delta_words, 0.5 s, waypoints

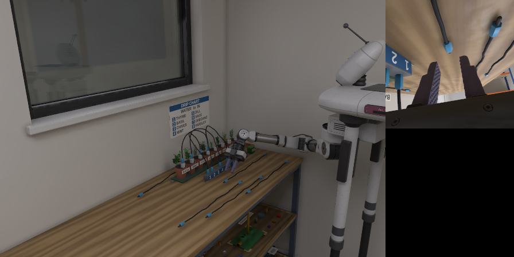R 185 742 1661, -41 73 -55, 81 1 -59, 29. Base. Camera 1660, -1 28 96, 100 3 0

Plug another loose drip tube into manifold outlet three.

R left 19 down 45 near 25 tipnear 1 cw 2 tipleft 1 B500500500
